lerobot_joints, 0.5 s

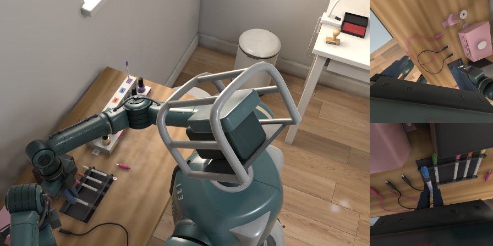R joints 74 0 -76 60 85 -103 60, 463 31 74, -31 0 -95, -1 -100 1, 9. L joints 111 56 -93 116 -73 98 -74, 389 228 244, -1 -1 -100, 71 -70 0, 110. Torso joints 365. Base. Camera -20 518 1234, 19 -60 -78, -94 -35 5
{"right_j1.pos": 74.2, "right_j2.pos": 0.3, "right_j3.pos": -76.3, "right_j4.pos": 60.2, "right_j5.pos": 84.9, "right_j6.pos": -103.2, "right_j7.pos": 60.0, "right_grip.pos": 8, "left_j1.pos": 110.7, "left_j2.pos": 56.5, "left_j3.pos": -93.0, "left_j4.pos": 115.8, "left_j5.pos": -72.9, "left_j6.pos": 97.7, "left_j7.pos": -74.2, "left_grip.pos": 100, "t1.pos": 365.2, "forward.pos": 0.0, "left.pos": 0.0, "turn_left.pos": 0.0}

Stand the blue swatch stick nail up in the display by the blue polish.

{"right_j1.pos": 81.0, "right_j2.pos": 27.6, "right_j3.pos": -77.8, "right_j4.pos": 95.9, "right_j5.pos": 76.9, "right_j6.pos": -96.4, "right_j7.pos": 67.2, "right_grip.pos": 6, "left_j1.pos": 110.7, "left_j2.pos": 56.5, "left_j3.pos": -93.0, "left_j4.pos": 115.9, "left_j5.pos": -72.9, "left_j6.pos": 97.7, "left_j7.pos": -74.1, "left_grip.pos": 100, "t1.pos": 365.6, "forward.pos": -0.1, "left.pos": 0.0, "turn_left.pos": 0.0}
